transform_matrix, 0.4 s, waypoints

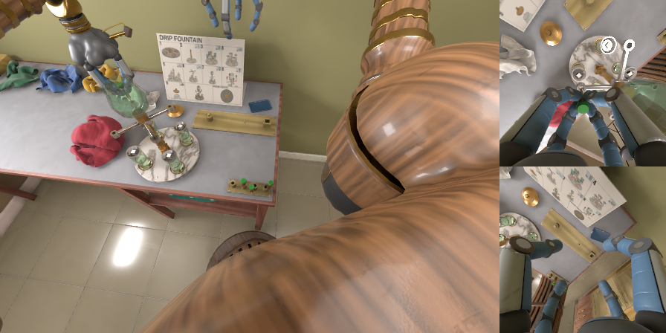R 740 -400 1267, 0 0 -100, -70 -71 0, 108, tips 0 -64 178, 64 0 179, 0 64 178, -64 0 179. L 797 33 1155, -9 0 -100, -65 -76 6, 12, tips 0 15 178, 16 0 178, 0 -16 178, -15 0 178. Base. Camera 93 -38 1608, 39 -26 -89, -55 -83 0
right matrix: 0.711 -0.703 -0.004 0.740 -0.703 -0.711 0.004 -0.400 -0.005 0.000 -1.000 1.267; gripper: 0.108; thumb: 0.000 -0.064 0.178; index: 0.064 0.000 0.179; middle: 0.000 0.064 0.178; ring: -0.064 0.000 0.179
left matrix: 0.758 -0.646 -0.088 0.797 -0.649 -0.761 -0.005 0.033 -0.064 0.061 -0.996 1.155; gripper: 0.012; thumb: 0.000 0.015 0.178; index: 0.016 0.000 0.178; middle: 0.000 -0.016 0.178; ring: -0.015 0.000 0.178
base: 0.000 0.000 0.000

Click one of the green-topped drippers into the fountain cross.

right matrix: 0.711 -0.703 -0.004 0.739 -0.703 -0.711 0.004 -0.400 -0.005 0.000 -1.000 1.267
left matrix: 0.754 -0.655 -0.057 0.797 -0.656 -0.755 -0.006 0.033 -0.039 0.042 -0.998 1.144; gripper: 0.000; thumb: 0.001 -0.012 0.159; index: -0.025 -0.001 0.145; middle: 0.000 0.025 0.146; ring: 0.023 0.002 0.148
